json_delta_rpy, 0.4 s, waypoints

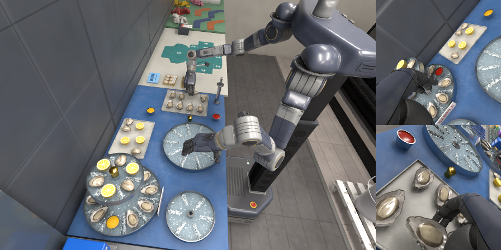R 477 -304 56, 1 0 -100, -4 100 0, 44, tips 16 16 124, 23 75 125, 6 74 125, -9 40 60, -21 40 54. L 394 388 305, 0 0 -100, -94 34 0, 96, tips 15 12 123, 21 -106 124, 4 -106 125, -13 -107 122, -28 -104 102. Base. Camera 442 818 910, 2 -68 -73, -99 -10 6

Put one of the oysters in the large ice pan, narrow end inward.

{"right": {"position": {"x": 13.2, "y": 74.5, "z": 31.6}, "rotation": {"roll": -0.1, "pitch": 0.1, "yaw": -3.7}, "grip": 0.31, "thumb": {"thumb_x": 0.4, "thumb_y": 12.6, "thumb_z": -1.9}, "index": {"index_x": -0.6, "index_y": -5.8, "index_z": -0.8}, "middle": {"middle_x": 0.0, "middle_y": -5.1, "middle_z": -1.1}, "ring": {"ring_x": 0.0, "ring_y": 1.0, "ring_z": -2.5}, "little": {"little_x": -0.1, "little_y": 0.9, "little_z": -2.3}}, "left": {"position": {"x": -0.4, "y": 0.0, "z": -0.2}}, "base": {"forward": -0.1, "left": -0.1, "turn_left": 0.0}}
